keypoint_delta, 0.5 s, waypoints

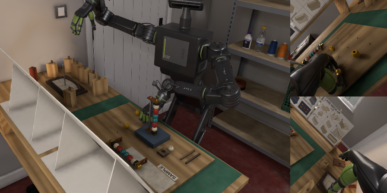R -290 415 1392, 0 100 0, -61 0 -79, 96, tips 15 -12 123, 21 106 124, 4 106 125, -13 107 122, -28 104 102. L 55 806 1130, 0 100 -1, 84 1 54, 11, tips 17 -27 106, 18 -63 108, 6 -43 74, -10 -40 66, -21 -40 59. Base. Camera 817, 2 50 87, 100 -5 0

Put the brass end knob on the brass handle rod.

R500500500500500500500500500 L502496500490500494508500506t500492497i501508496m500500496r500500496l500500497 B500500500
